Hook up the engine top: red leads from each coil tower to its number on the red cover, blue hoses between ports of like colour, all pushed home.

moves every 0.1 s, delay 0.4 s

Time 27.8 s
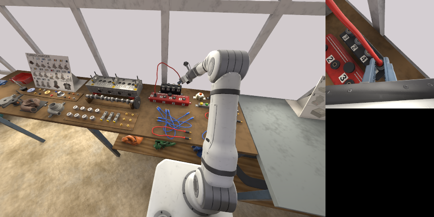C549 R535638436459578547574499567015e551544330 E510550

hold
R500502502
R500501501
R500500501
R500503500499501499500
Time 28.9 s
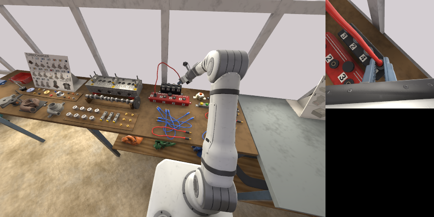C549 R535638436463581544575499566015e550544330 E510550

R499522497496500499500
R499518498494499496500
R500508499497499499500
R500501500500499502500
R500500501
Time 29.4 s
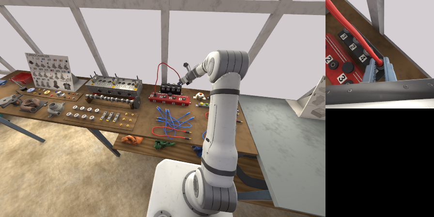C549 R535639436460578547575499566015e551544330 E510550

R500499501
hold
hold
R500504499500500500500
R500508498499500499500
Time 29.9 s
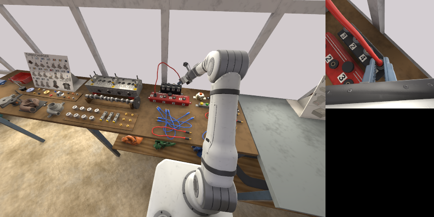C549 R535639435459579546575500566015e551544329 E510550

R499513497498500499500
R499518497497500499500
R499523496496500499500
R499527496
R499528496495500498500
hold
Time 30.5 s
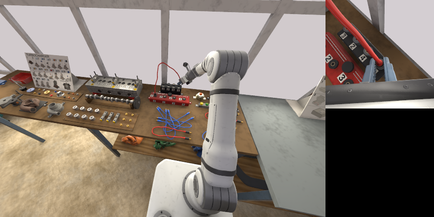C549 R535639436460579547575499566015e551545330 E510550

hold
hold
hold
R499526496492499497500
R499526496491499496500
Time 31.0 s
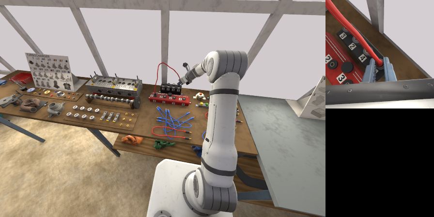C549 R535639436461579547575498566015e551545331 E510550

R499525496496499500500
R499524495501499504500
R499524496498499501500
R499522496493499497500
R500511498495500498500
R500499500500500501500
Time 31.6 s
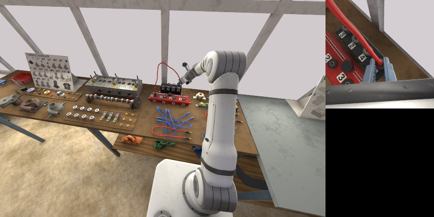C549 R535640436460579546575499566015e551545331 E510550

R501496500
R500496500501499501500
hold
hold
R500496500501500501512
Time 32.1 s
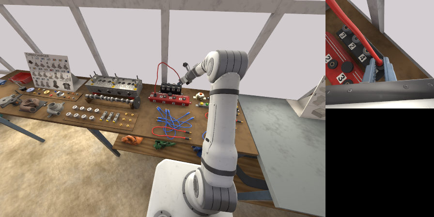C550 R535639435460579546575500566015e551544329 E510550

hold
hold
hold
R501500499500500500500
R506488492
R510474484500500500503
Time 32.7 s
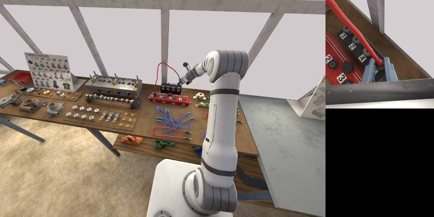C549 R535638436459579546575500566027e551544329 E510550

R502466474
R487468467
R468480465
R457493465499499499500
R455501463495497496500
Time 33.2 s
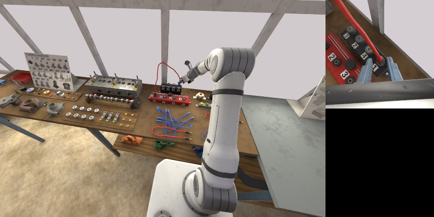C549 R537631431459578547575499566030e551537321 E510550

R461502457490494491500
R476503447485491486500
R493503439482489481500
R507502437482488478500
R515502437482488477500
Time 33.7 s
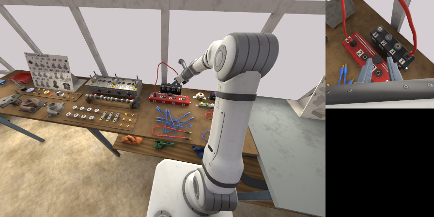C550 R519624411461582542573499568030e542526306 E510550

R519502437482488476500
R520503438483487475500
R519510441485487475500
R518520445486488474500
R517532453487488473500
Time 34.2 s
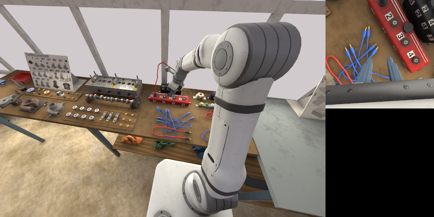C549 R518625379490599508557499582030e537520294 E510550

R515540461488487473500
R514544466490487473500
R515543470492488474500
R514537478494491480500
R512529487497495487500
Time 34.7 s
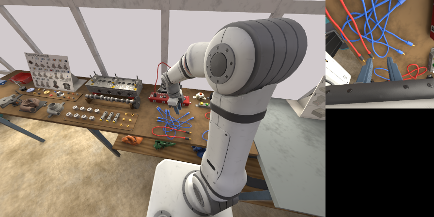C549 R527636350538592487536499593030e528522295 E510550

R508516494499498494500
hold
hold
R500500500
R501501500500499501494
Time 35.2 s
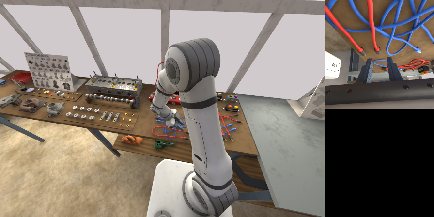C550 R534656338570570486520499598030e514532308 E510550

R505504498500497504500
R511507496501496508500
R514513496501496509500
R514517496500496508500
R511518497500497505500
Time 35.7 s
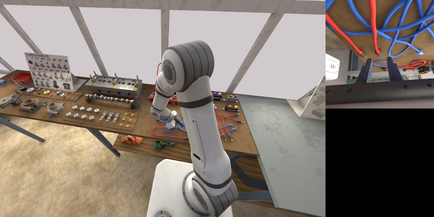C550 R535657338569572488518500598024e515532308 E510550

R508515498
R504509499
R501504500500500500476
hold
hold
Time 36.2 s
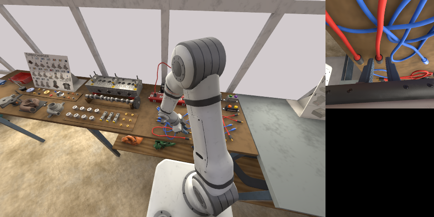C549 R541665336561579492512501599024e520532310 E510550

hold
hold
hold
R500499499
R499487499500501504500
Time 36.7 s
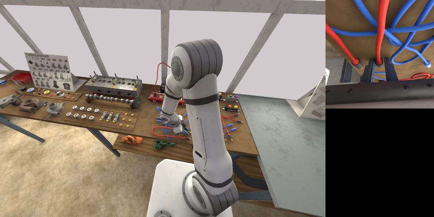C550 R542666336561579493512500599016e519532311 E510550

R498472502501502509500
R494464505503503519500
R489463510504504528500
R485467520504505532500
R481474530505504532500
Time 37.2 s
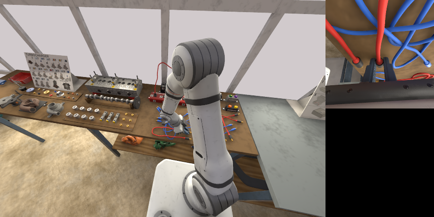C550 R541660337555583492513500599015e524527304 E510550

R478485538506504532500
R476493542507504533500
R476497544508504533500
R476498545509504532500
R476497546509505532500
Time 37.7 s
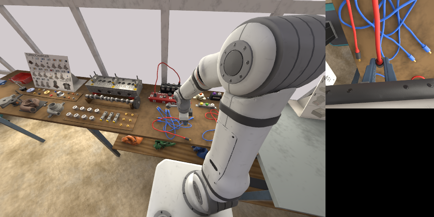C549 R533645349503600499521501598015e539518287 E510550

R477496546509505531500
R478497549508503525500
R478498551505502517500
R478500553502501509500
R478501554
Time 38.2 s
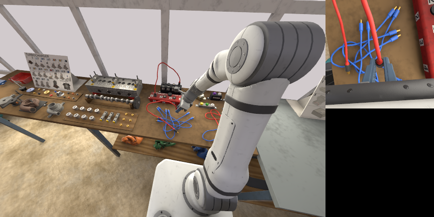C549 R521642373449584516529500596015e547524302 E510550

R477503553
R477505549
R479510536
R481513522
R488510510
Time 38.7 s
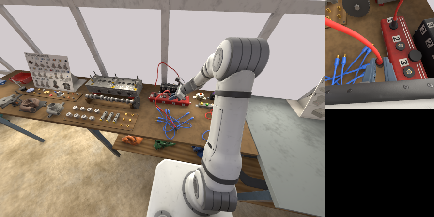C549 R510642402436574521530500595015e546536321 E510550

hold
hold
hold
hold
hold
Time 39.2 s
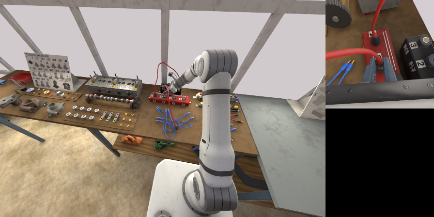C550 R503646414436574521530500595015e542544329 E510550

R500503499
R501506499499500499500
R501508499
R501509499499500500500
R500511499
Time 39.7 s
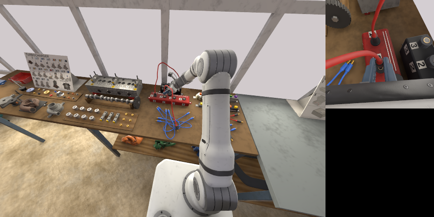C549 R503646414436574520530500595015e542544329 E510550

R500514498499500499500
R499520497498500497500
R499525496497500496500
R499529496496499496500
R498531496495499496500
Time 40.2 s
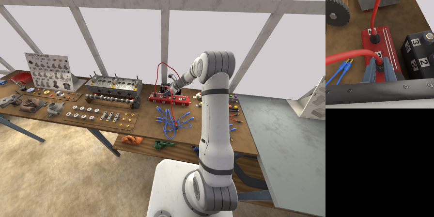C549 R503649414436574520531500595015e542546332 E510550

hold
R498518496
R498509498498499499500
R498500500499499500500
R498498500
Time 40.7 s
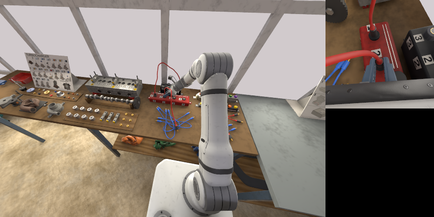C549 R504653414437575520531500595015e542548333 E510550

hold
hold
R498497500500500501512
hold
hold
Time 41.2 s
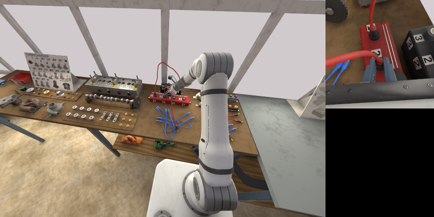C550 R504652413437575519531501595015e542547332 E510550

hold
hold
hold
R505494497500500499503
R514482493499501498500
R520477482497507493500
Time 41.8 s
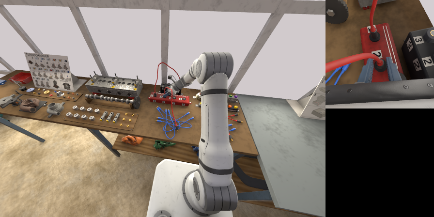C550 R503652414437575520531501595027e542547332 E510550

R522483465493516484500
R519491451490521478500
R516497446488522478500
R514501445486522479500
R513503444484523480500
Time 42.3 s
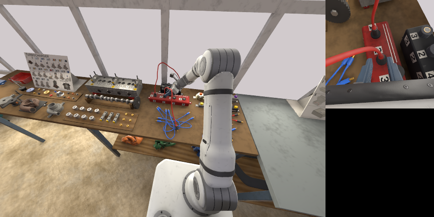C550 R510645408444580521538502593030e542536321 E510550

R513502442482523481500
R513501440480523482500
R513502439478523483500
R511505439477524486500
R509511447479521489500
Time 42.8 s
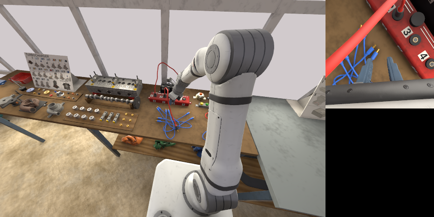C549 R518644379486598513573501569030e536524302 E510550

R506520464483515492500
R502523481489510496500
R500514493494505498500
hold
hold
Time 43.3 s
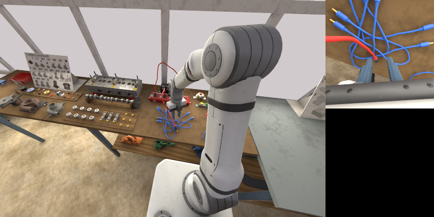C549 R523648349509597477594500534030e533524302 E510550

hold
hold
hold
R498504499501495501494
R497508497501489501500
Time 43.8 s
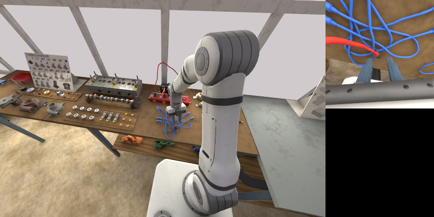C549 R523653346510594469596500528030e532527306 E510550

R497513494501487501500
R498517494501488501500
R500518494501493500500
R502517495
R502511497
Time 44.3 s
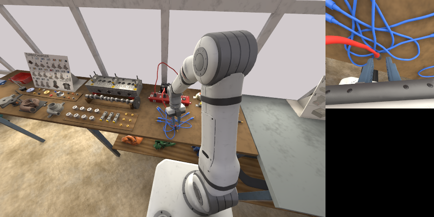C549 R523655345512595471593500538024e530527306 E510550

R501504499500500500476
hold
hold
hold
hold
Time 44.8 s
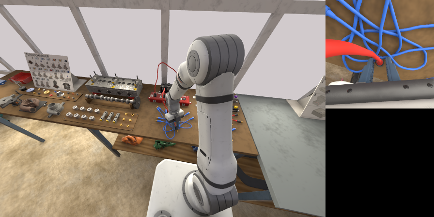C550 R523663343514595473589500546024e528529310 E510550

hold
R500498500
R499483502502500502500
R498466507506500504500
R497453518512500506500
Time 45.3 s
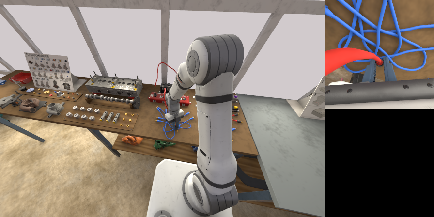C549 R523663343514595473589500546015e528529310 E510550

R495449529516500508500
R493452540518500510500
R493459547519500510500
R492473556520500510500
R490487563520500510500
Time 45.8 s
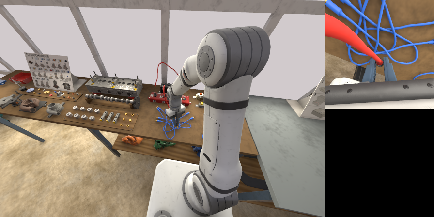C549 R522647349507599485589500546015e534520294 E510550

R490495567520500510500
R491498568520500510500
R493499567520500510500
R495499567519500510500
R500499566516500508500
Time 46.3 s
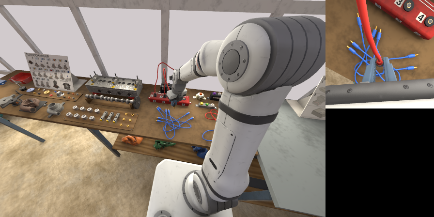C549 R517631377489597520589500546015e537520293 E510550

R504499565512501506500
R501500563507501504500
R496501560
R493505550501500500500
R493508537
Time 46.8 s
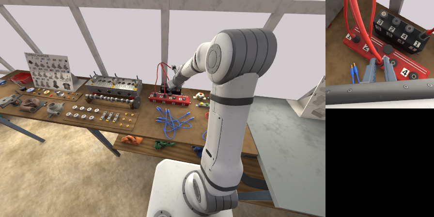C549 R515630413474583549589500546015e538529311 E510550

R495506520
hold
hold
hold
hold
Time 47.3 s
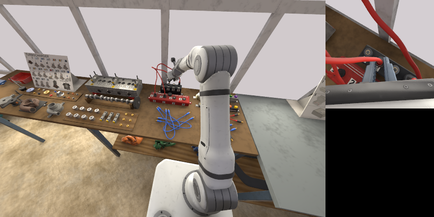C550 R513632439473581552589500546015e537542326 E510550

R500500500
hold
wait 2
R499503499499500500500
R499506499499500499500
R499508500
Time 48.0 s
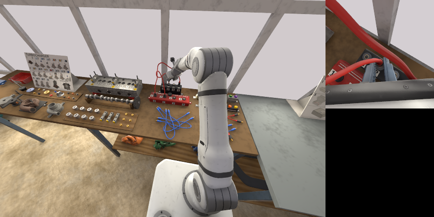C550 R513632440473581553589500546015e537542327 E510550

R499509500
R500512499499500500500
R500517498
R499524498496500499500
R499530498494500498500
R499536498492500498500
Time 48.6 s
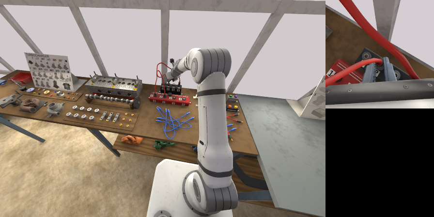C549 R513635440474581553589499546015e536543328 E510550

R499540497492499498500
R498539499
R499503505499500500500
R499505505499500500500
hold
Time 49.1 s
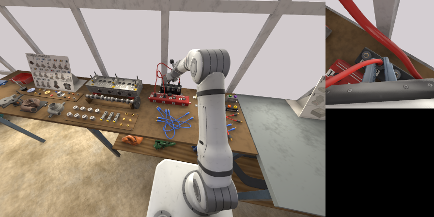C549 R513636441474581553589499546016e536544331 E510550

hold
R499500505
hold
hold
hold
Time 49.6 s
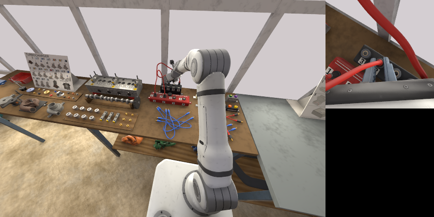C549 R513637439474582551589499546015e536543329 E510550

R499500505498500499500
R499501506494500497500
R499503506495500497500
R499506505498500498500
R499509504502500501500
R499511502505501502500
